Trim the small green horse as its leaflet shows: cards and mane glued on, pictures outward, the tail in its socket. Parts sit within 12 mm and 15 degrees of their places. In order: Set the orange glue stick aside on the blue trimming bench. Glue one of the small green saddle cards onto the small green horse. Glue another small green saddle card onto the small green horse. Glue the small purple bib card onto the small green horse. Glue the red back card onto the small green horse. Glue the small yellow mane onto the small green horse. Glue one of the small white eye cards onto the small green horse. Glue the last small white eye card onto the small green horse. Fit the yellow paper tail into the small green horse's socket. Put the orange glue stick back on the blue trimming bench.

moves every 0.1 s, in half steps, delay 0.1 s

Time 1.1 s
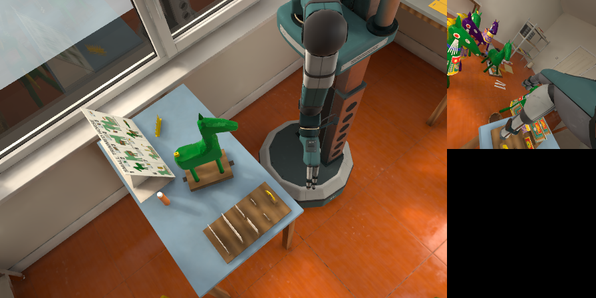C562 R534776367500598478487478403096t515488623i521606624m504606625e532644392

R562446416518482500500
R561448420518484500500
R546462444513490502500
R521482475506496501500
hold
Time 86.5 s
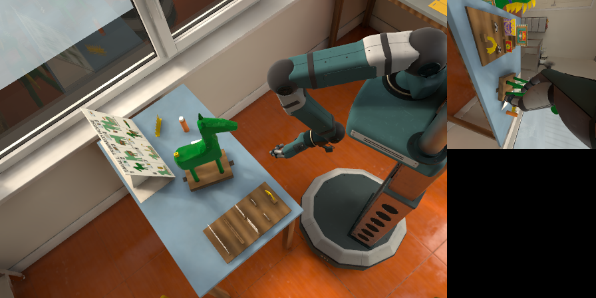C562 R509804408448566555425495435014t549547619i514599624m504553606e512691402

Ri508520483m503564477
Rt489520483i504505494m503526482
Rt494504497i500493507m501502498
Rt498488508i492464525m499465519
Rt491473513i491433528m500414510
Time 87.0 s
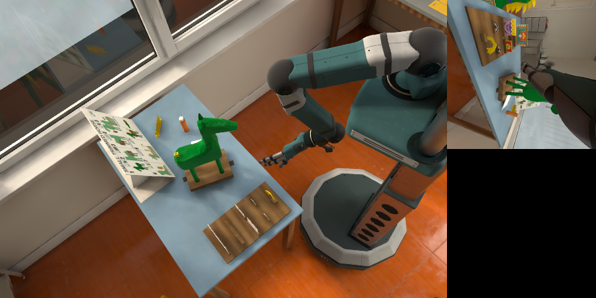C562 R509804408448566555425495435028t558602575i526640601m504651605e512691402

Rt480460510i494423517m502405474
Rt468454497i498443503m503433454
Rt475468494i500472497m502475463
Rt486482495i500492498
Rt493492499m500498493
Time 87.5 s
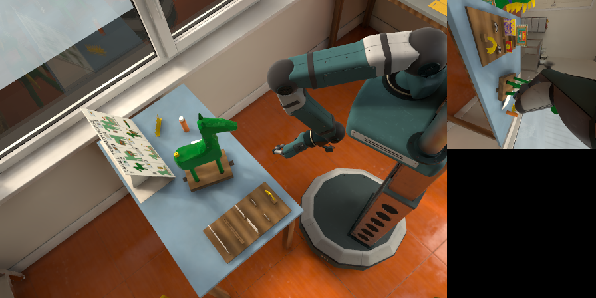C562 R509804408448566555425495434000t529552584i516555627m506545582e512691402

R498496502498502500500t496496498i500496499m500499495
R481472518493512504500
R461444537483522506500t499499498i501496499
R445422552475530509500i501497499
R439410559471534510500
